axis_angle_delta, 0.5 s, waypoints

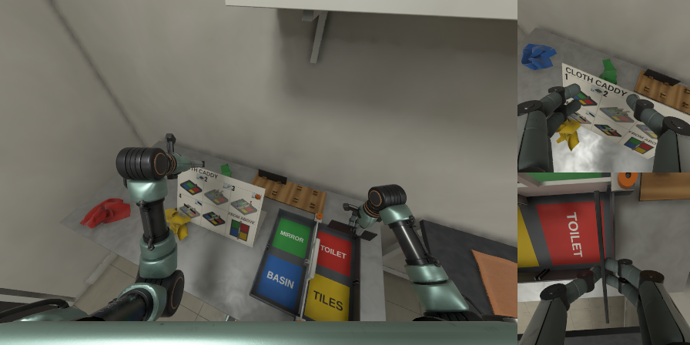R 430 -385 949, 3 -1 -100, 93 -37 3, 0, tips 0 -9 145, 12 7 146, -12 8 146. L 555 237 1187, 69 0 -73, 0 -100 0, 59, tips 0 39 146, 12 -38 147, -12 -38 147. Base. Head 0 49. Camera 144 -4 1619, 65 0 -76, 0 -100 0

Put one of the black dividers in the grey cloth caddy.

right position: -1.1 0.0 0.5; rotation: -0.19 -0.98 0.02 0.5; thumb: 0.0 1.2 -0.6; index: 0.0 -0.9 -0.4; middle: 0.0 -0.8 -0.4
left position: -1.3 0.1 0.6; rotation: -0.10 -0.99 -0.06 0.6; gripper: 6.0; thumb: 0.0 0.0 0.0; index: 0.0 0.0 0.0; middle: 0.0 0.0 0.0
base: -10.7 4.4 0.0
